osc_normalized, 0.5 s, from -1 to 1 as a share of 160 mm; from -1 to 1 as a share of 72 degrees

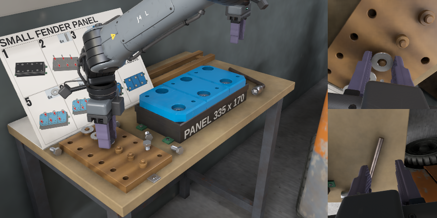R 289 -261 112, 0 0 -100, 17 -99 0, 40. L 246 385 21, 0 0 -100, -50 86 0, 33. Base. Camera -362 831 511, 60 -64 -48, -74 -68 -1

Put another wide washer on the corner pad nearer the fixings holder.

[0.000, 0.000, 0.000, 0.000, 0.000, 0.000, 0.15, 0.000, -0.013, 0.201, 0.000, -0.001, 0.002, 0.35, 0.000, 0.000, 0.000]
